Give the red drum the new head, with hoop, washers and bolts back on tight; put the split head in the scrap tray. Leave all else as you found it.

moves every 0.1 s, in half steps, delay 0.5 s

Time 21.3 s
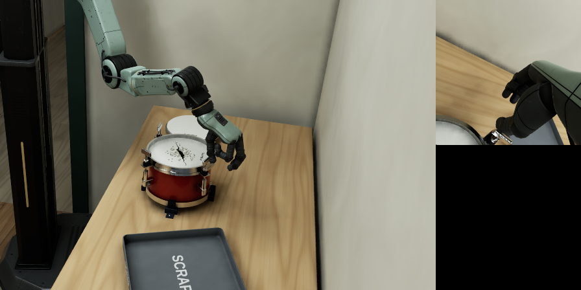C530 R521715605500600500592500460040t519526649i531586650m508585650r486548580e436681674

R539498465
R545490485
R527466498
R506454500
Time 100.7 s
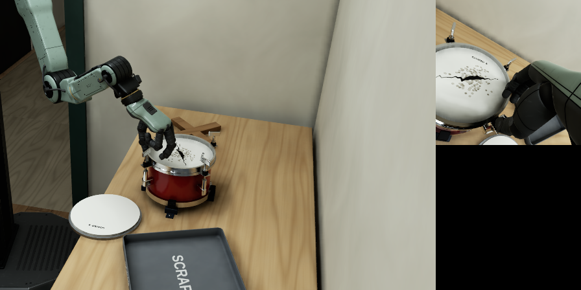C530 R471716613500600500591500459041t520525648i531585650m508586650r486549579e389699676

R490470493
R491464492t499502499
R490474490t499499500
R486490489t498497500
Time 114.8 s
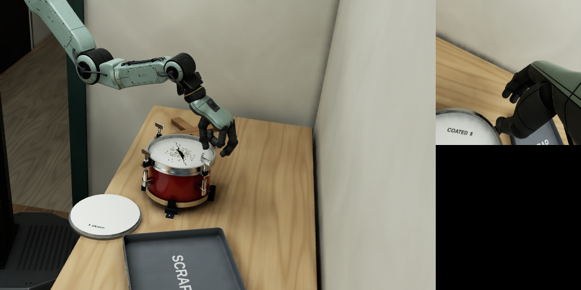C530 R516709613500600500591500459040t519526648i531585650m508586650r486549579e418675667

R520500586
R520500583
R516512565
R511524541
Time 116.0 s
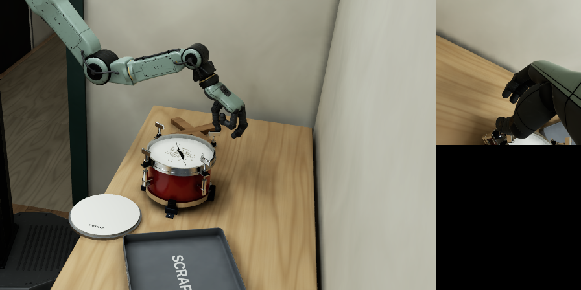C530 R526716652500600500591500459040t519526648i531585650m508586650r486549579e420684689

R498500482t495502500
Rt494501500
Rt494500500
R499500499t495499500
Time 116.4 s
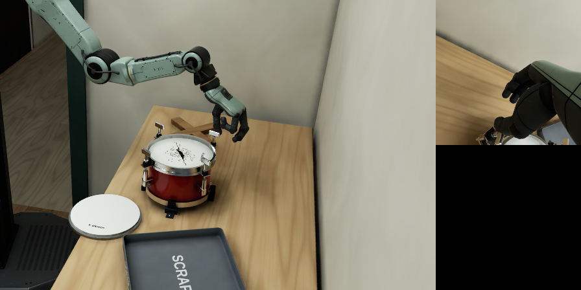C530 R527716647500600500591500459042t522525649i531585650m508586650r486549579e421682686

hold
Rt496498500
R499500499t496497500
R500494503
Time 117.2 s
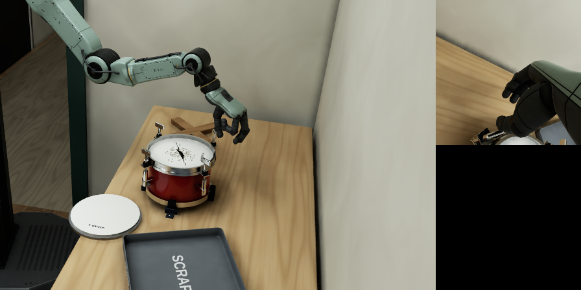C530 R527716645500600500591500459038t519529649i531585650m508586650r486549579e421681684

R454490478t503501500
R459514483t503502500
R477532492
R494538497
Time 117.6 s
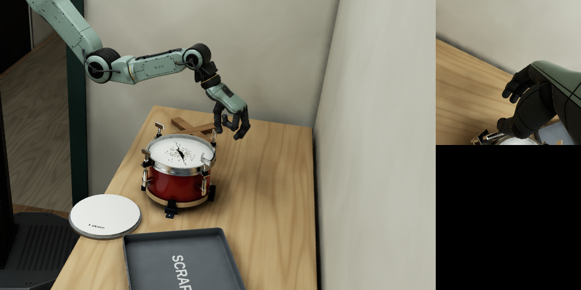C530 R527712646500600500591500459041t516525648i531585650m508586650r486549579e422681685

R504532501
R513516504
R520504505
R527498506
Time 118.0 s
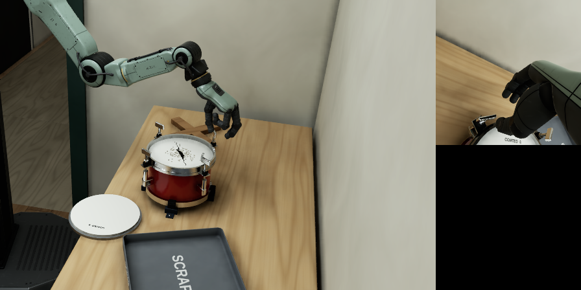C530 R519711642500600500591500459040t519526649i531585650m508586650r486549579e417684684

R529498511
R529500513
R529498516t503504499
R526500519t505505499
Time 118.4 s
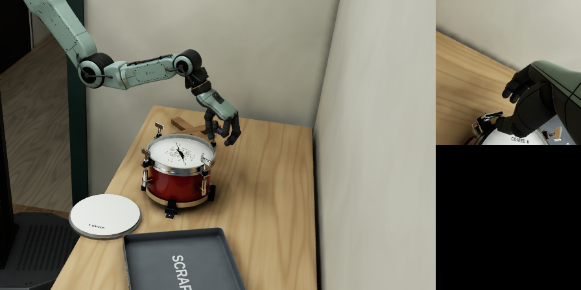C530 R521717643500600500591500460040t519526649i531585650m508586650r486549579e416686684

R519500521t507504499
R510500512t502500500
Rt500499501
Rt498498501
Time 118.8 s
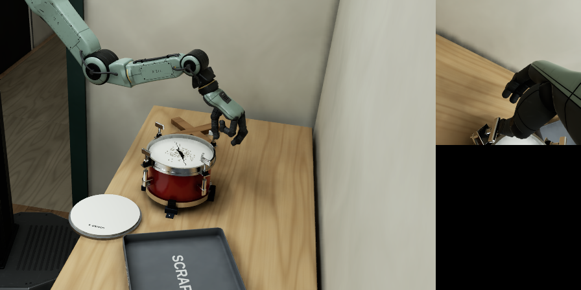C530 R526717644500600500591500460043t515524649i531585650m508586650r486549579e420682684

hold
R499500499
R494500497
R487498496
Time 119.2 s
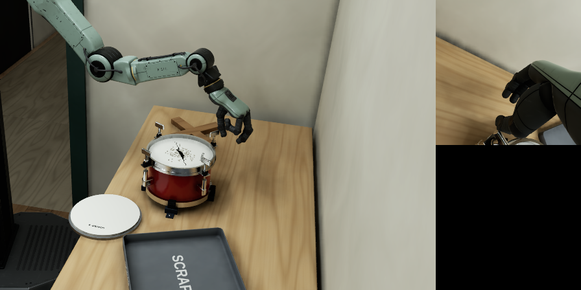C530 R530717648500600500591500460038t521528648i531585650m508586650r486549579e423680686

R487498507
R489500520
R481502529
R470500529
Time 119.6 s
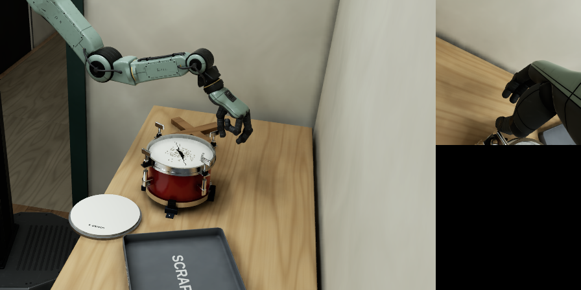C530 R530717647500600500591500459040t519526649i531585650m508586650r486549579e423680686

R461498512
R457498490
R468498467
R485500455
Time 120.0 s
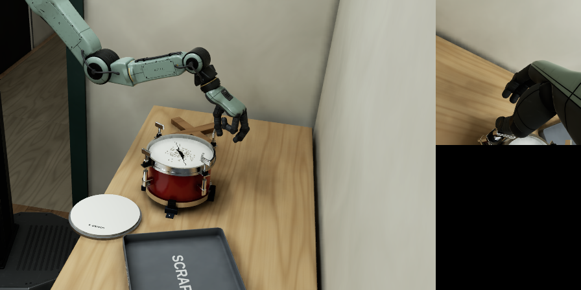C530 R527717650500600500591500459040t519526649i531585650m508586650r486549579e421683687

R507500455
R527500463
R541498481
R545498502
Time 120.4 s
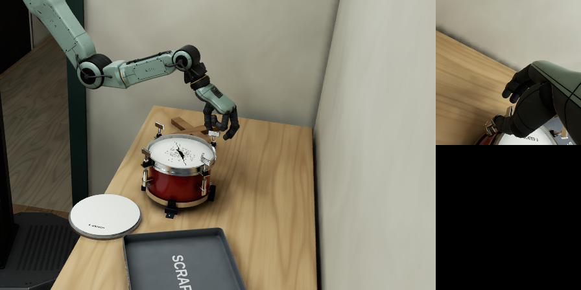C530 R519716651500600500591499459040t519526649i531585650m508586650r486549579e414689689

R539496523
R526496539
R504498545
R483498541
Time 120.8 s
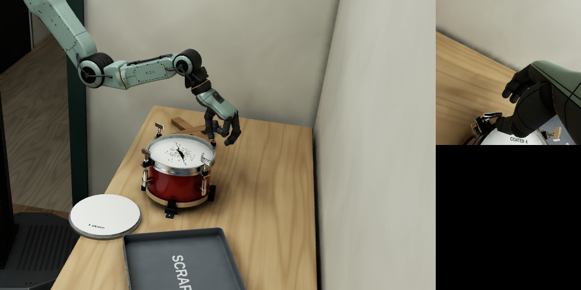C530 R521717642500600500591500460040t519526649i531585650m508586650r486549579e416685684

R465500530
R458496515
R472476503
R490456499
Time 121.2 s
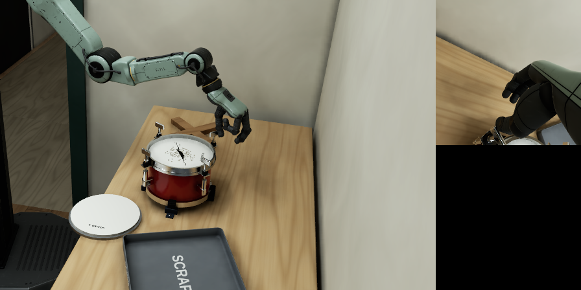C530 R529716647500600500591500460040t519526649i531586650m508586650r486549579e422681685

R501464499
hold
hold
R482500499
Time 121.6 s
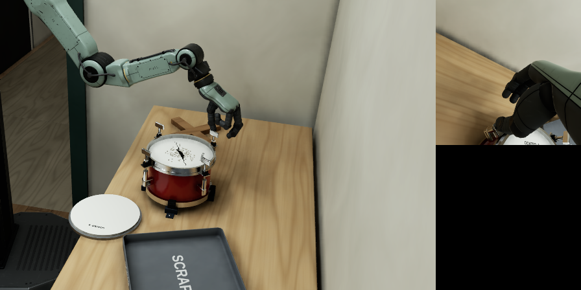C530 R521715653500600500591500459040t519526649i531585650m508586650r486549579e417687689

R460498498
R439500497
R428500497
R415500496
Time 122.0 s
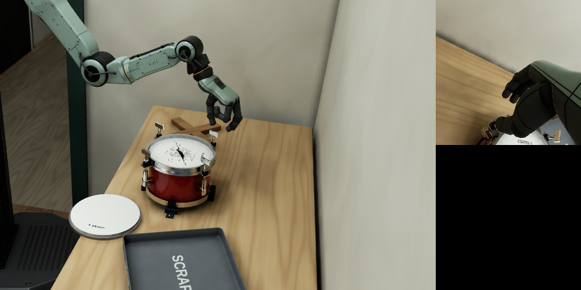C530 R521709653500600500591500459040t519526649i531585650m508586650r486549579e417686689

R408500495
R405500495
R405500495
R405500495
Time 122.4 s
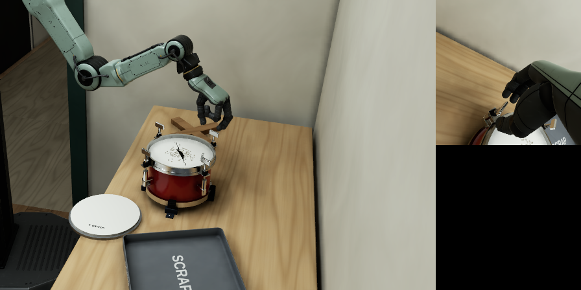C530 R511709652500600500591499459040t519526649i531585650m508586650r486549579e412690689

R409504496
R429514496
R453524500
R480530503
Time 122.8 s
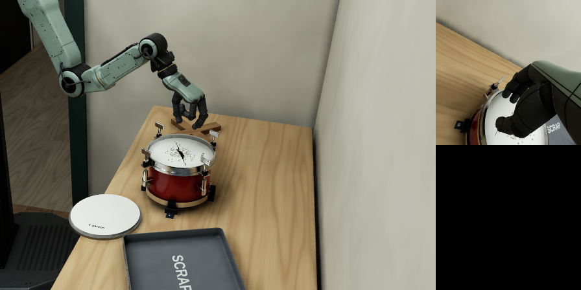C530 R491709651501600500591499459040t519526649i531585650m508586650r486549579e399699691

R497530506
R507520513
R510506518
R513500521
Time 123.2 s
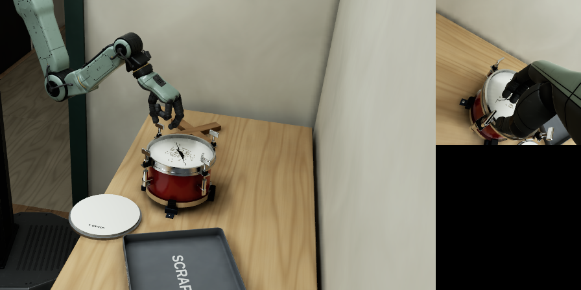C530 R474711651501600500591499459040t519526649i531585650m508586650r486549579e386705694

R515500522
R516500521
R516498518t504501500
R510498512t505502500
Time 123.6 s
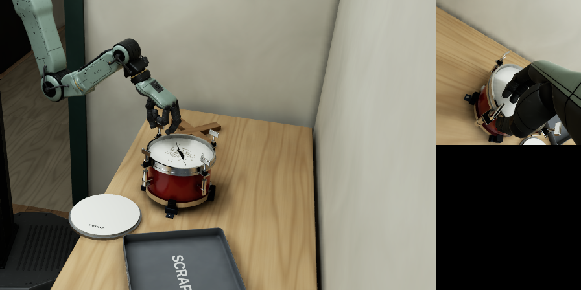C530 R473716653500600500591500459040t519526649i531585650m508586650r486549579e382707696

Rt505504499
Rt505504499
R503500500t504505499
hold
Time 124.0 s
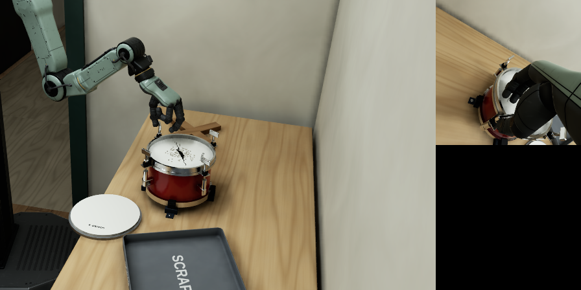C530 R476716657500600500591500460042t516524649i531585650m508586650r486549579e383706697

Rt502505500
hold
Rt501505500
hold
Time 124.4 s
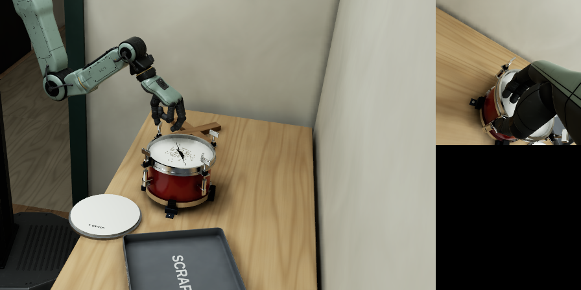C530 R477716658500600500591500460042t520524649i531585650m508586650r486549579e383706698

R500498500
R496492496t500504499
R491482495
R490470493
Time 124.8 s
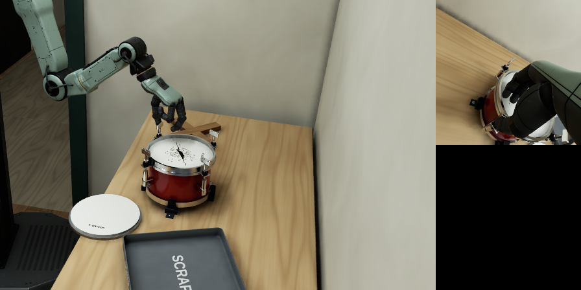C530 R477716658500600500591500460040t521526649i531585650m508586650r486549579e383706698

R491466492t499501500
R490476490t499498500
R487492488t499497501
R485514483
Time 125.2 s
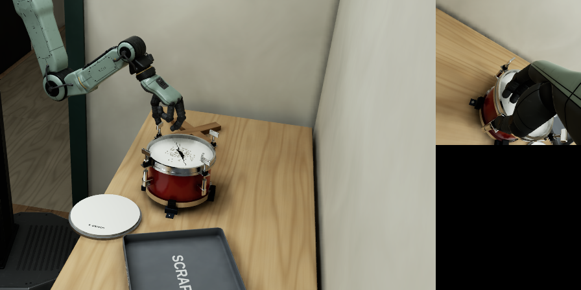C530 R476715658500600500591500460038t521528649i531585650m508586650r486549579e383706698

R487532482t499498500
R494538486
R501534493
R511518494
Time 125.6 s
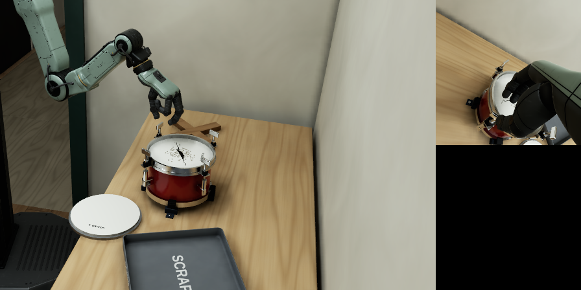C530 R474709656500600500591500459037t520529648i531585650m508586650r486549579e385705696

R520506491
R524500487
R525500485
R528500488
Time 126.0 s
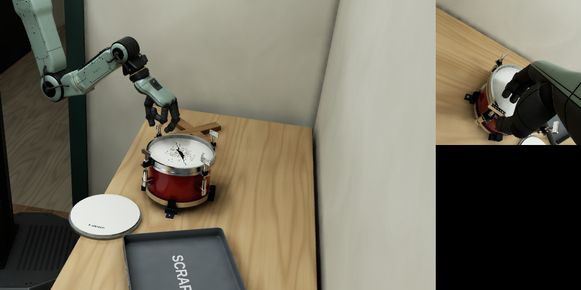C530 R472715652500600500591500459040t520527648i531586650m508586650r486549579e382707696

R530500492t500505500
R528500497t501506500
R525500499t502506500
R514498500t501502500
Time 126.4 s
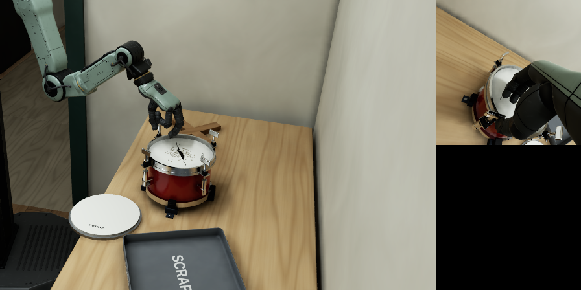C530 R476717650500600500591500459043t519523649i531585650m508586650r486549579e384706695

R503498500t500499500
Rt500498500
hold
hold
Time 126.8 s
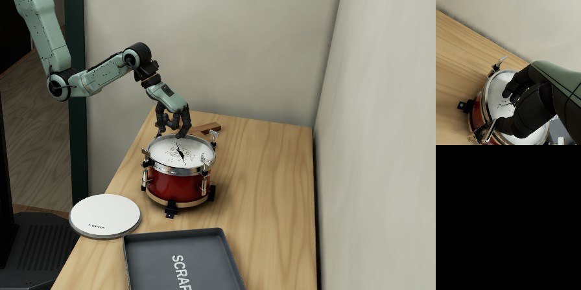C530 R482717649500600500591500460039t519527649i531586650m508586650r486549579e388704693

R490502502
R483500503
R492500509
R509498517
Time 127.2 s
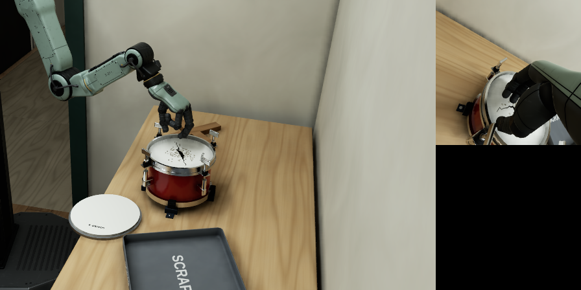C530 R483717649500600500591500460039t519527649i531585650m508586650r486549579e389703693

R516500529
R511500541
R488500541
R467498532
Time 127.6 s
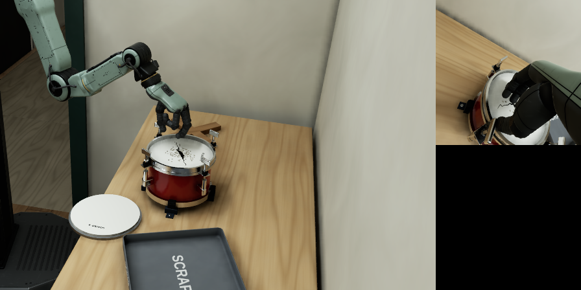C530 R481717649500600500591500459040t519527649i531585650m508586650r486549579e388704693

R455498512
R453498491
R465500470
R483500457
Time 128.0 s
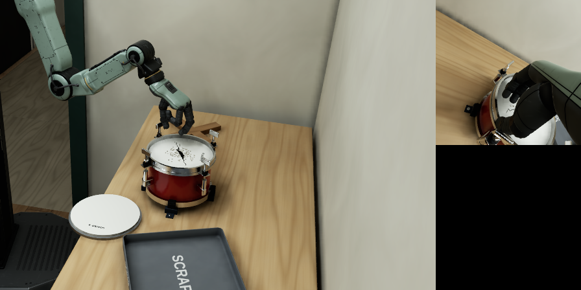C530 R483717656500600500591500459040t519527649i531586650m508586650r486549579e388704695

R506500453
R525498460
R539498479
R545498499
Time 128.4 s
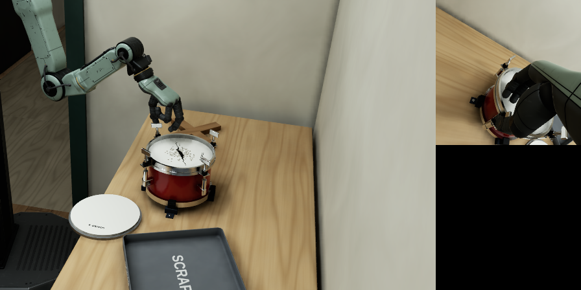C530 R474716657500600500591499459039t520527649i531585650m508586650r486549579e382707698

R540498522
R528498538
R507498545
R485498544
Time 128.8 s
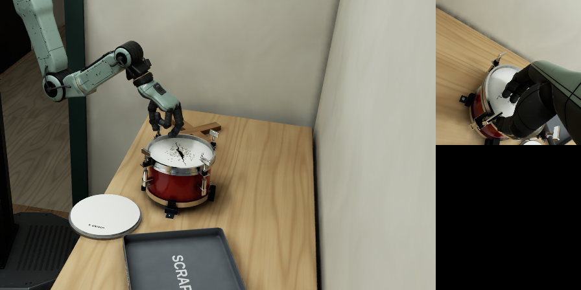C530 R476716648500600500591500460040t519527649i531586650m508586650r486549579e384706694

R465498530
R458494515
R470474505
R489458500
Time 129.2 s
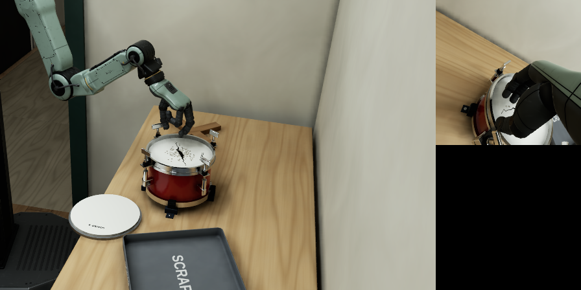C530 R484716653500600500591500459040t519527649i531586650m508586650r486549579e389704694

R501468499
hold
hold
hold
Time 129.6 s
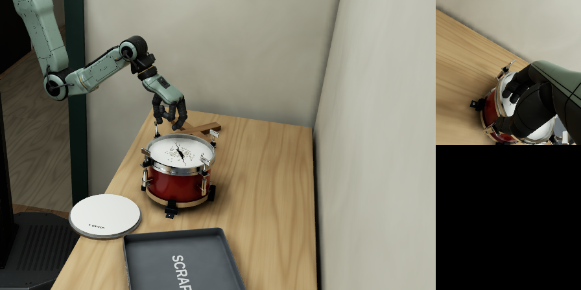C530 R477715659500600500591500459040t519527649i531585650m508586650r486549579e384706698

R496482490
R490468476
R479466452
R470472433
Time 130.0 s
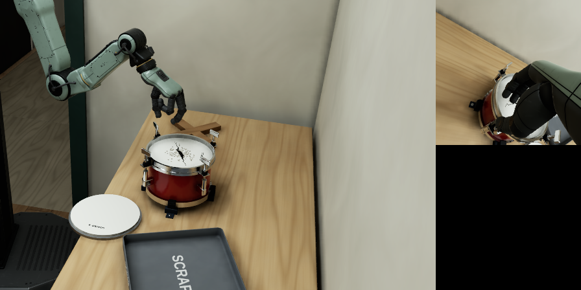C530 R476710659500600500591500459040t519527649i531586650m508586650r486549579e386705697

R466476426
R466480429
R469478429
R469480429
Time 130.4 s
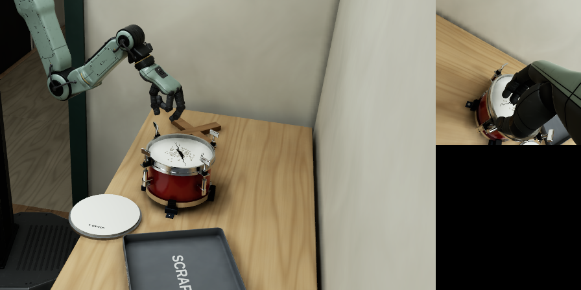C530 R475705656500600500591500460040t519527649i531585650m508586650r486549579e388704695

R467480430
R467480430
R469480431
R470480436
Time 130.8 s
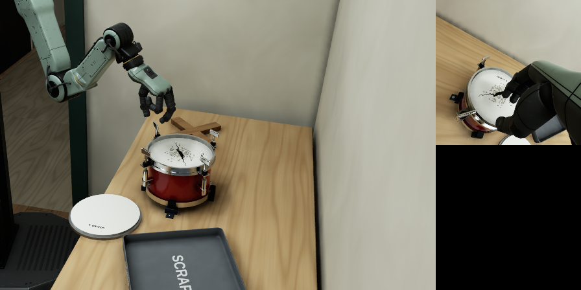C530 R468700640500600500591500460040t519527649i531586650m508586650r486549579e389702687

R476484447
R484490462
R493494482
hold
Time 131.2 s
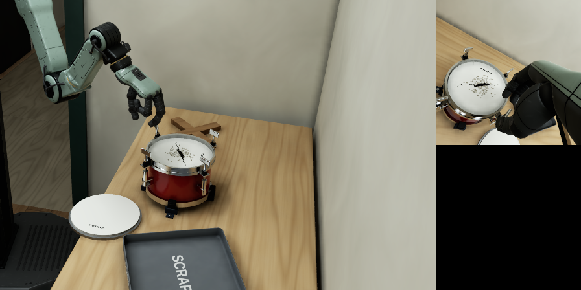C530 R460695624500600500591500460040t519527649i531586650m508586650r486549579e389699677

hold
hold
hold
B496500500
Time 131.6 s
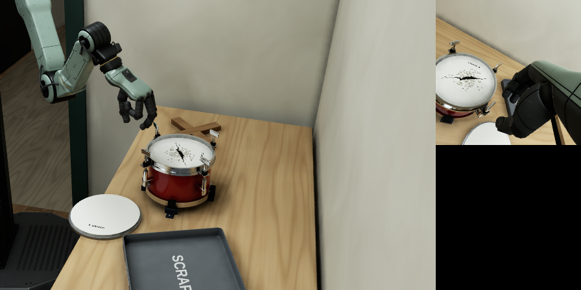C530 R456692613500600500591500460040t519527649i531585650m508586650r486549579e388696669

B485500500
B471500500
B461500500
B460500499
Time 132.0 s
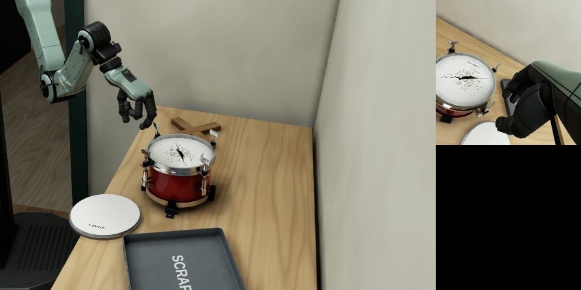C530 R456692613500600500591500459040t519527649i531586650m508586650r486549579e388695669

B467500499
B481500500
hold
hold
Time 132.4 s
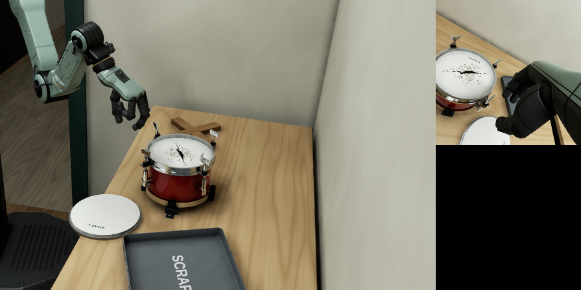C530 R448693613499600500591501460040t519527649i531586650m508586650r486549579e382695669

hold
hold
hold
hold
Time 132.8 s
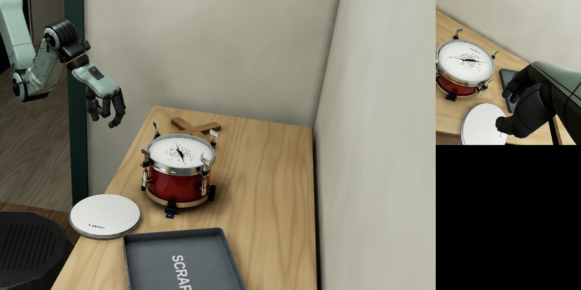C530 R434692612501600500591499459040t519527649i531585650m508586650r486549579e368696667

hold
hold
hold
hold
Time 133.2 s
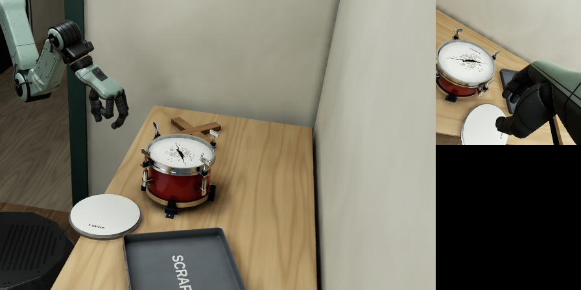C530 R435692612500600500591500459040t519527649i531585650m508586650r486549579e368695667

R499502501
R500510500e500510500
R501520499e501520499
R500528500e501530499
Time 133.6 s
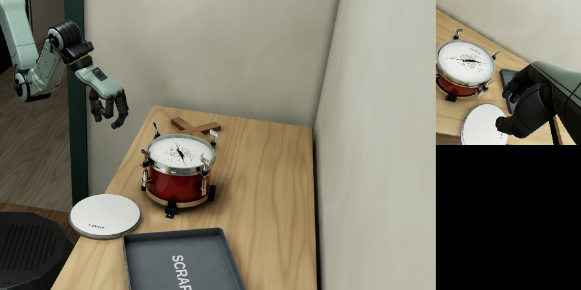C530 R436692612500600500591500459040t519527649i531586650m508586650r486549579e368695667

R500536500e500538500
R500546500e497544503
R500552500e496546504
R500550500e496546504
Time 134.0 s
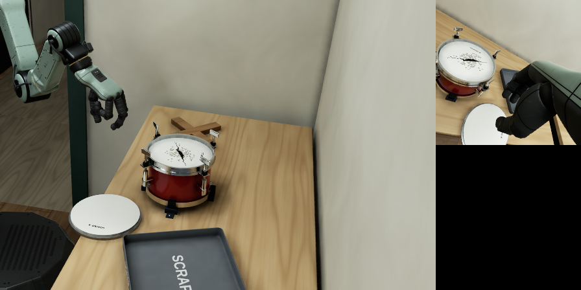C530 R435694612500600500591500459040t519527649i531585650m508586650r486549579e368696668

R500542500e499542501
R499540501e500540500
R499538501e501540499
R501538501e501542499
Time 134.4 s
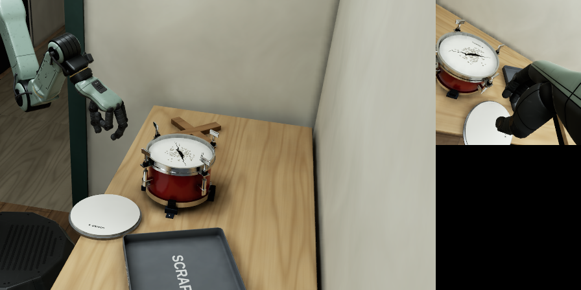C530 R436703612500600500591500459040t519527649i531586650m508586650r486549579e368704668

R501540501e501542499
R500544500e500542500
R500544500e499542501
R500540500e500540500
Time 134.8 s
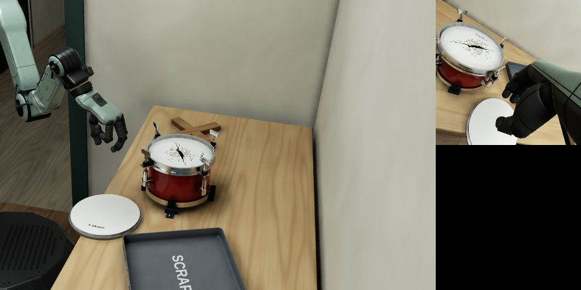C530 R435713612500600500591500459040t519527649i531586650m508586650r486549579e367714668

R500538500e500540500
R500538500e500540500
R500540500e500540500
R500538500e500540500
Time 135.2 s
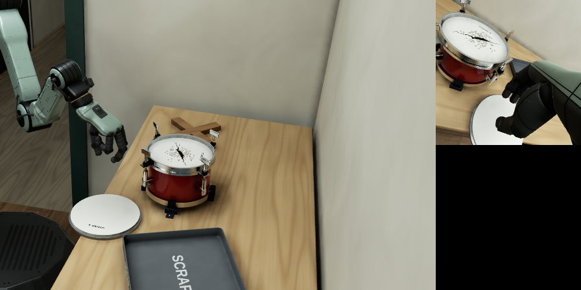C530 R436722612500600500591500459040t519527649i531586650m508586650r486549579e367723668

R500538500e500540500
R500538500e500540500
R500538500e500540500
R500540500e500540500
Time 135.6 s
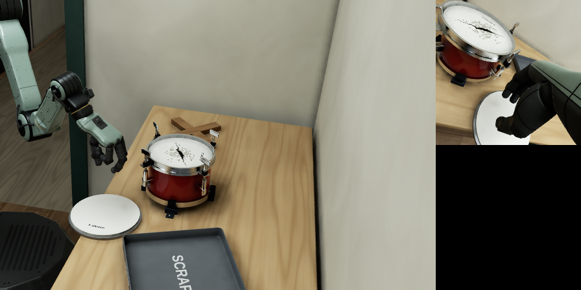C530 R436731612500600500591500459040t519527649i531586650m508586650r486549579e367732668

R500536500e501540499
R499528501e506536494
R500516500e504524496
R500506500
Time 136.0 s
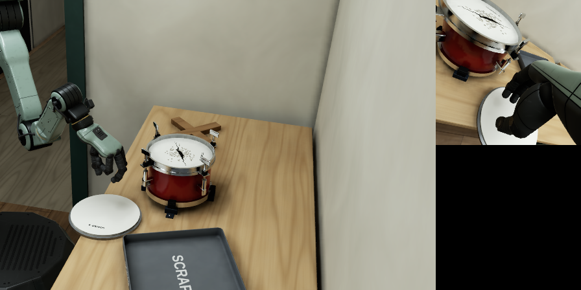C530 R436740612500600500591500459040t519527649i531586650m508586650r486549579e367741668

hold
hold
hold
R507486513498500496500t500502500i500498500m500498500
